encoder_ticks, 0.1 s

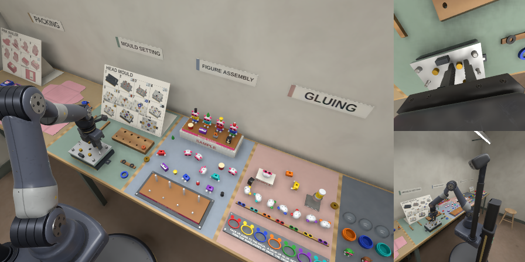R joints -28 42 90 1 48 29, 458 215 865, -1 0 -100, -3 -100 0, 23. Torso joints 491. Base. Camera 48 -525 1736, 61 29 -74, 43 -90 0
1728,2528,3068,2055,2597,2383,23,491,0,0,2048

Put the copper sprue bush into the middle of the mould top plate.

1729,2523,3067,2055,2604,2382,23,491,0,0,2048
